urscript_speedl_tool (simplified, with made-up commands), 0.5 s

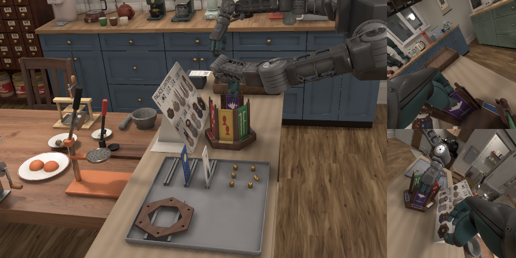R 77 692 1991, 0 100 0, -59 0 -81, 28, tips 15 26 124, 24 68 125, 6 69 125, -10 41 66. L 124 820 1755, 2 100 3, -36 3 -93, 0, tips 16 -39 125, 21 -54 126, 5 -53 126, -12 -52 122. Base. Camera 988, -4 48 88, 100 7 0

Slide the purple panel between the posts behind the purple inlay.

right: speedl(in_tool([0.000, 0.000, 0.000, 0.00, 0.00, 0.00]), a=5)
right: rq_move(183)
right: set_thumb([0.000, 0.000, 0.000])
right: set_index([0.000, 0.000, 0.000])
right: set_middle([0.000, 0.000, 0.000])
right: set_ring([0.000, 0.000, 0.000])
left: speedl(in_tool([0.000, 0.000, 0.000, 0.00, 0.00, 0.00]), a=5)
left: rq_move(208)
left: set_thumb([0.000, 0.021, 0.001])
left: set_index([0.000, -0.022, 0.001])
left: set_middle([0.000, -0.020, 0.000])
left: set_ring([0.000, -0.024, 0.000])
set_base([0.000, 0.000, 0.000])
